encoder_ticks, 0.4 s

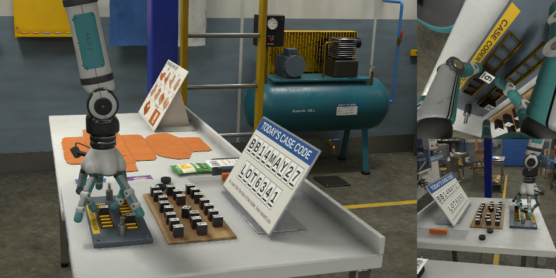R joints 8 47 122 0 11 14, 457 -55 33, 0 0 -100, 92 -39 0, 94, tips 0 -25 146, 111 -36 130, 13 18 147, -69 95 129, -111 -36 130. Torso joints 863. Base. Camera 178 -1453 563, 35 90 -25, 93 -35 2
2140,2582,3439,2053,2168,2212,94,0,-25,146,111,-36,130,13,18,147,-69,95,129,-111,-36,130,863,0,0,2048

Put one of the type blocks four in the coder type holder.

2141,2556,3410,2052,2222,2212,94,0,-25,147,112,-37,129,14,18,146,-69,95,129,-112,-37,129,863,0,0,2048
